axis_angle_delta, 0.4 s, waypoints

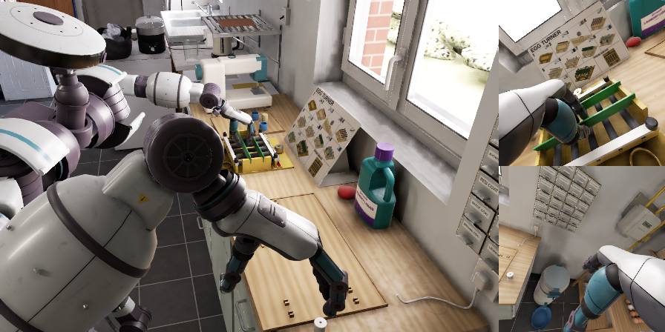R 622 -423 478, 0 0 -100, 100 0 0, 119, tips 21 -14 152, 30 130 154, 6 130 155. L 360 734 82, 8 -1 -100, -91 -41 -6, 14, tips 22 -41 153, 30 -75 155, 6 -75 154. Base. Camera 644 -823 922, -14 84 -52, 99 17 1

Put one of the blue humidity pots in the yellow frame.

right position: 0.0 0.0 0.0; thumb: 0.0 0.0 0.0; index: 0.0 0.0 0.0; middle: 0.0 0.0 0.0
left position: 0.0 0.4 2.0; rotation: 0.01 -0.02 1.00 0.2; gripper: 1.8; thumb: 0.0 0.3 0.0; index: 0.0 -0.3 0.0; middle: 0.0 -0.3 0.0
base: 0.0 0.0 0.0
